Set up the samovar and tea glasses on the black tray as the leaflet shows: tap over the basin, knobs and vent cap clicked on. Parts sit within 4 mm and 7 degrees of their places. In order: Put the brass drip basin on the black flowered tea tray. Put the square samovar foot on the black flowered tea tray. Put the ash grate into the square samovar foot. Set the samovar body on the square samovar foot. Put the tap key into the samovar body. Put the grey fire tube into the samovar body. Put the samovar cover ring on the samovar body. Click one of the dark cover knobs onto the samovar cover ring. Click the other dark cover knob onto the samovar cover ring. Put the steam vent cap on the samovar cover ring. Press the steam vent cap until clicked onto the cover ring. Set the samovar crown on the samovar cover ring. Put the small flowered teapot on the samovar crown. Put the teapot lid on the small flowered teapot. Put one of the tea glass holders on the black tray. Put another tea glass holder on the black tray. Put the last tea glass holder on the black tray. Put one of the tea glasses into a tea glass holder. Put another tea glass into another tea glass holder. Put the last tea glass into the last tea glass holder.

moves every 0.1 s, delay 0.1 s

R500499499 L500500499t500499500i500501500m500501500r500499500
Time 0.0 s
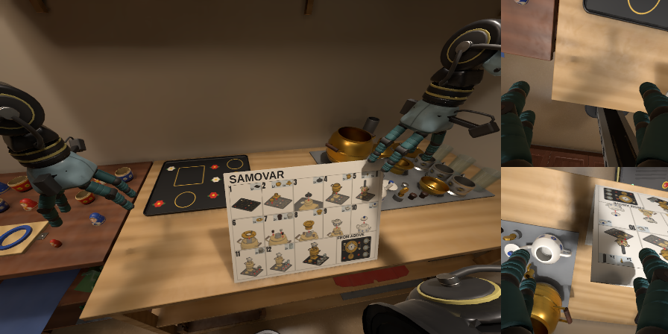C540 R592560330500600500405500469112t519434631i519566631m481566631r481434631e611515257 L415575304500600500595500532112t519566631i519434631m481434631r481566631e383532235 E482540

L498495500t500489500i500511500m500511500r500489500
L496487503t500492503i500513504m500513504r500487504
L489480509t500496500i500504500m500504500r500496500
L481476516t500497499i500502499m500502499r500497499
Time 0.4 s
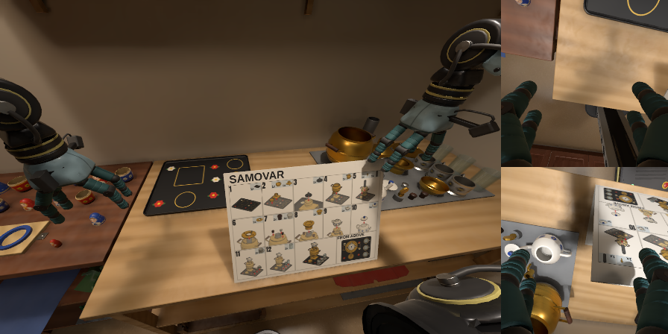C540 R593560330500600500405500468112t519434631i519566631m481566631r481434631e611515257 L415573305500600500595500532099t519558633i519443633m481443633r481557633e383531236 E482540

L474474521t500500498i500499498m500499498r500501498
L469472524t500498499i500501499m500501499r500499499
L470477522t500496501i500506501m500506501r500494501
L474485517t500483502i500524502m500524502r500476502
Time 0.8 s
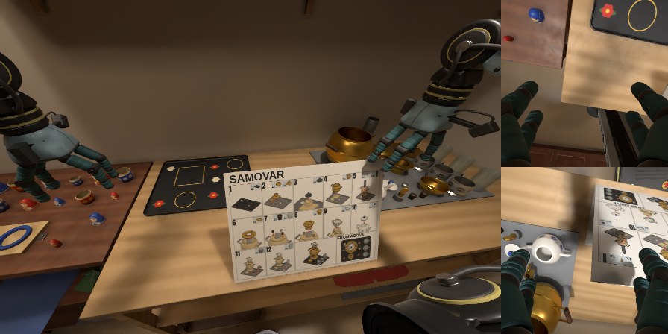C540 R592560330500600500405500468112t519434631i519566631m481566631r481434631e611515257 L406564312501600499595500532097t519557631i519443631m481443631r481557631e386529240 E482540

L483493511t500499500i500501500m500501500r500499500
L491498505t500493500i500511500m500511500r500489500
Lt500508499i500489498m500489498r500511498
Lt500505499
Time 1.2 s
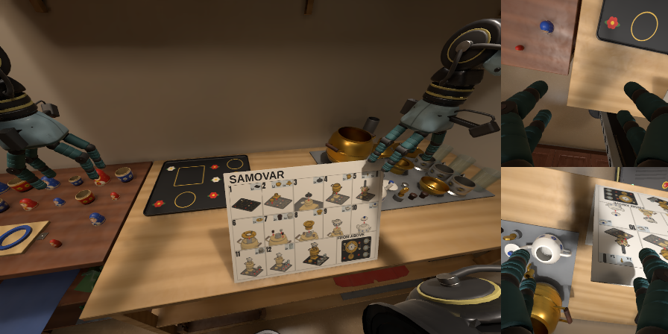C540 R593560330500600500405500468112t519434631i519566631m481566631r481434631e611515256 L400561316500600499595500532079t519549632i519454633m481454633r481546633e389528244 E482540

hold
hold
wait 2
L499499498
hold
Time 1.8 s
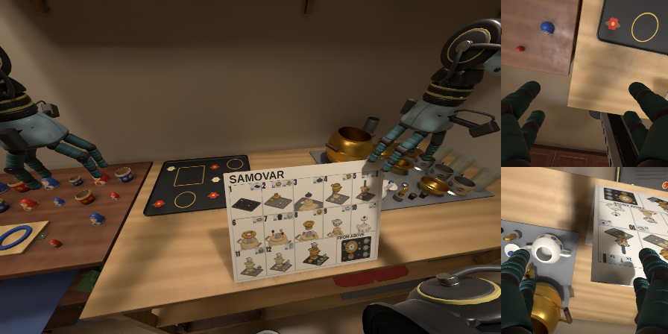C540 R593560330500600500405500468112t519434631i519566631m481566631r481434631e611515257 L400561316500600500595500532093t519555631i519445631m481445631r481555631e389528244 E482540

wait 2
B500499499
B500495492
B499487480
R502501499 B497477467
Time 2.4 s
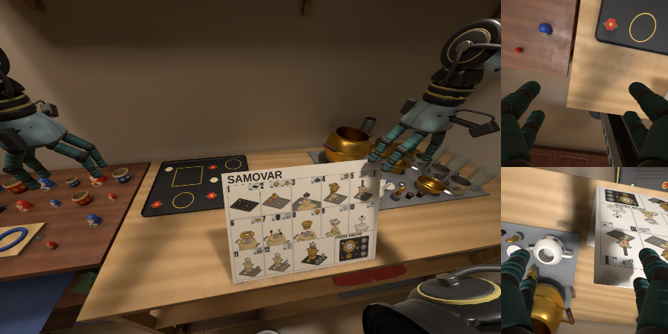C540 R593559330500600500405500468112t519434631i519566631m481566631r481434631e612515258 L400561316500600500595500532093t519555631i519445631m481445631r481555631e389528243 E482540

B496469455
B496462444
B495457436
B494453431
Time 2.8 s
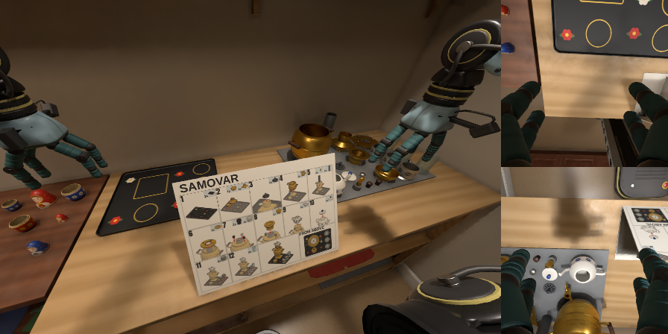C540 R593560330500600500405500469112t519434631i519566631m481566631r481434631e609515258 L400561316500600500595500532093t519555631i519445631m481445631r481555631e386528240 E482540

B493451427
B493450426
B493451428
B493454432
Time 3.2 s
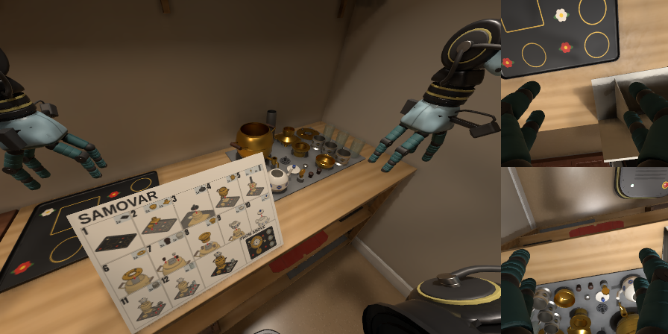C540 R593560330500600500405500468112t519434631i519566631m481566631r481434631e612515256 L400561316500600500595500532093t519555631i519445631m481445631r481555631e389528243 E482540

B494459438
L498500497 B496465447
B497472458
B498480470
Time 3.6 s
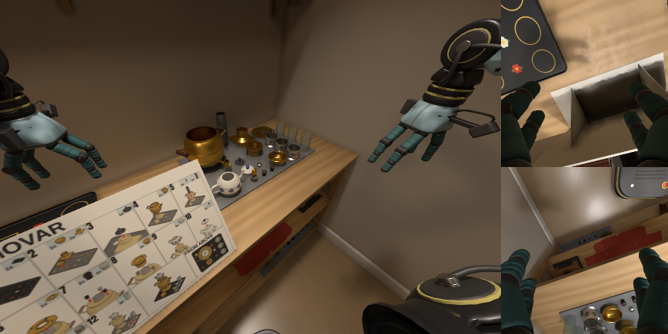C540 R592560330499600500405499468112t519434631i519566631m481566631r481434631e610515256 L400561316500600500595501532093t519555631i519445631m481445631r481555631e387528243 E482540

B499489484
B501495493
B505494489
B510487476
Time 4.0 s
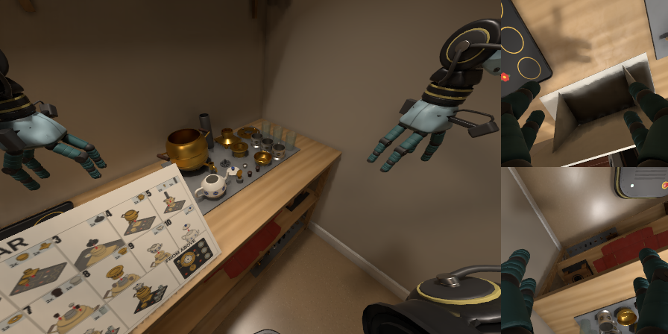C540 R592560330500600500405500468112t519434631i519566631m481566631r481434631e611515257 L400561316500600500595500532093t519555631i519445631m481445631r481555631e388528243 E482540

B515480462
B519473451
B523467441
B525462434
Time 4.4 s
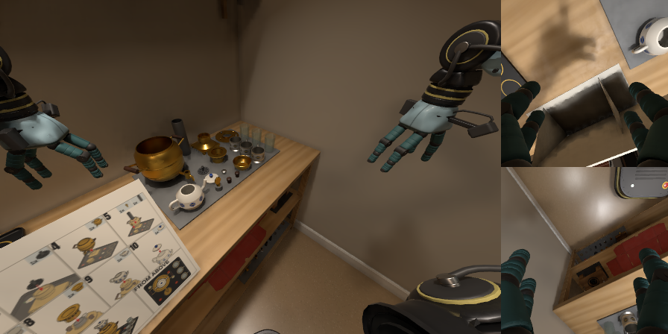C540 R593560331500600500405500469112t519434631i519566631m481566631r481434631e610515258 L400561316500600500595500532093t519555631i519445631m481445631r481555631e387528239 E482540

B527460429
B528459426
B528459426
B526460429
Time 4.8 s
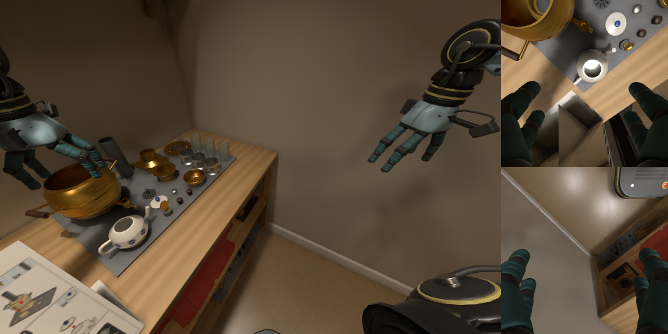C540 R592560330500600500405500469112t519434631i519566631m481566631r481434631e609515257 L400561316500600500595500532093t519555631i519445631m481445631r481555631e387528237 E482540

B524463435
B522468443
B518474453
B514481464
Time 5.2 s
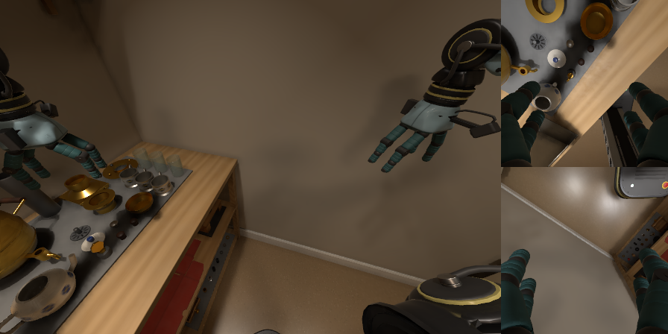C540 R592560330499600500405499468112t519434631i519566631m481566631r481434631e609515256 L400561315500600499595501532093t519555631i519445631m481445631r481555631e386528239 E482540

B509488477
hold
hold
hold
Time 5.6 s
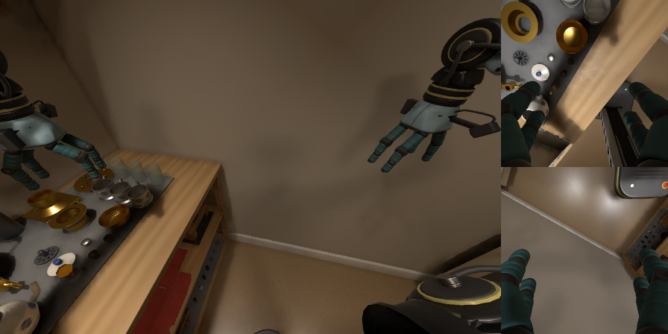C540 R592560330500600500405500468112t519434631i519566631m481566631r481434631e611514255 L400561315500600499595500532093t519555631i519445631m481445631r481555631e388528242 E482540

hold
hold
hold
hold
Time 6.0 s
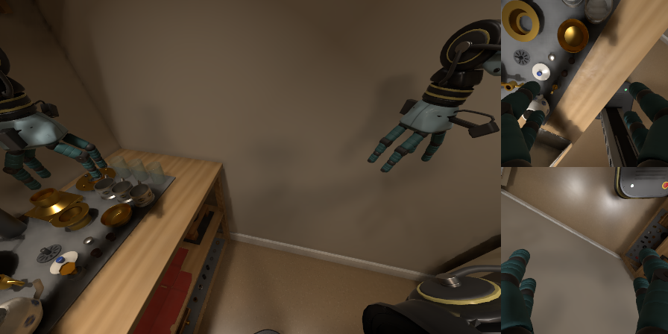C540 R592560330500600500405500468112t519434631i519566631m481566631r481434631e611515257 L400561316500600500595500532093t519555631i519445631m481445631r481555631e389528243 E482540

hold
hold
hold
hold
E501500
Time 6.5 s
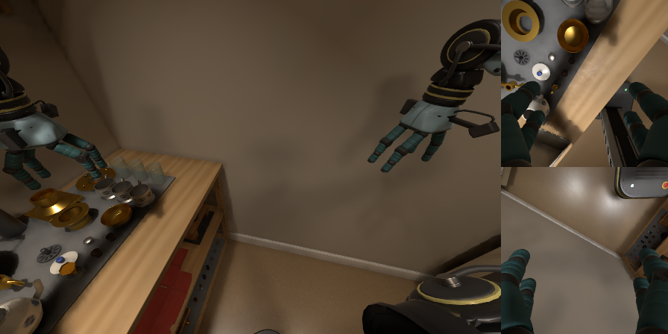C540 R592560330500600500405500468112t519434631i519566631m481566631r481434631e612515257 L400561316500600500595500532093t519555631i519445631m481445631r481555631e389528243 E482540

E513499
E536498
E565497
E595496
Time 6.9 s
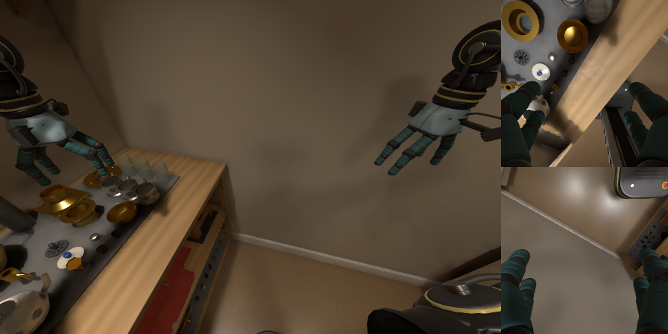C540 R598560325500600500404500474112t519434631i519566631m481566631r481434631e613515251 L405561321500600500596500527093t519555631i519445631m481445631r481555631e390528249 E485540

E621495
E642494
E656493
E662493
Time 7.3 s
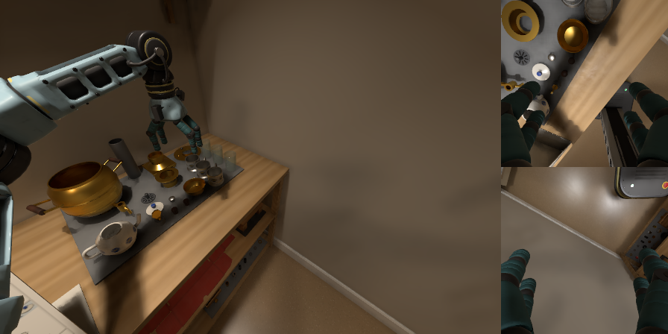C539 R632561270500600500402500521112t519434631i519566631m481566631r481434631e612515196 L459562354500600500598500479093t519555631i519445631m481445631r481555631e413528298 E512539

E660493
E651494
E635494
E612495
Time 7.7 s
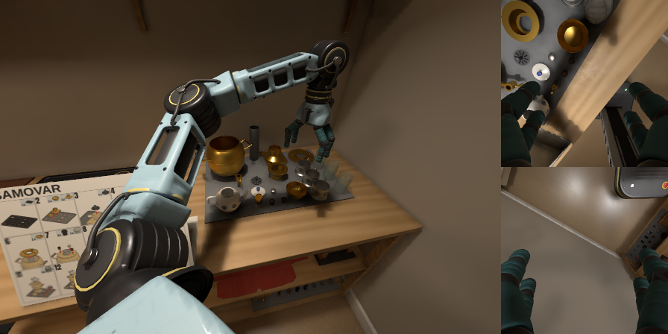C537 R630561175500600500439500579112t519434631i519566631m481566631r481434631e566516132 L552562351500600500562500421093t519555631i519445631m481445631r481555631e480529338 E552537

E583496
E551498
hold
hold
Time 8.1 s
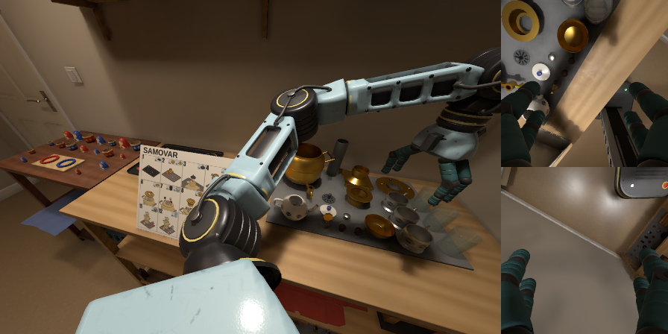C536 R598562127500600500476500597112t519434631i519566631m481566631r481434631e523516113 L598563320500600500525500403093t519555631i519445631m481445631r481555631e527530337 E576536

hold
hold
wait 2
L502506503
L507514506
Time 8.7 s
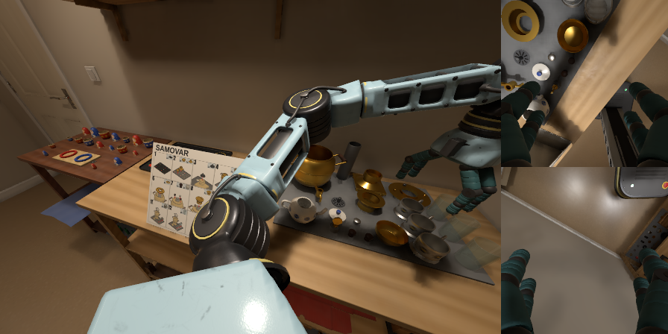C536 R594562124500600500479500598112t519434631i519566631m481566631r481434631e519516113 L601563316500600500521500402093t519555631i519445631m481445631r481555631e530530336 E578536

L512530510
L515543513500501500500
L517553515
L518558516
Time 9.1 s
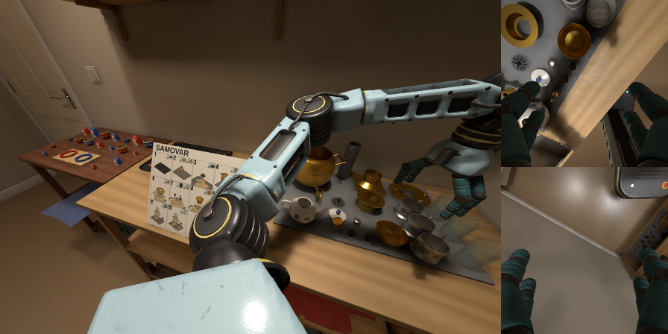C536 R594562124500600500479500598112t519434631i519566631m481566631r481434631e519516113 L605571319499600500521500402093t519555631i519445631m481445631r481555631e532533336 E578536

L519560516
L518561515
L517559514
L514556513
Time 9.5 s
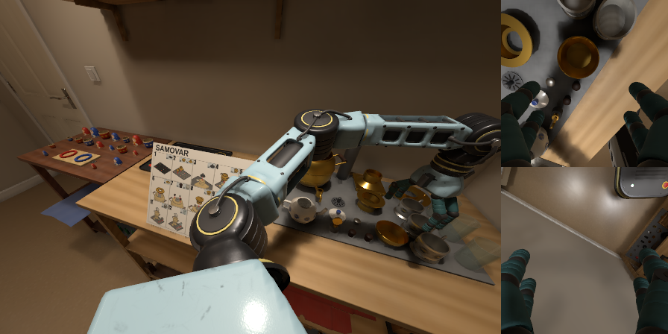C536 R594562124500600500479500598112t519434631i519566631m481566631r481434631e519516113 L612591324499600500520500402093t519555631i519445631m481445631r481555631e536541336 E578536

L510548510500501498500
L506538506
L502523503
L500511501
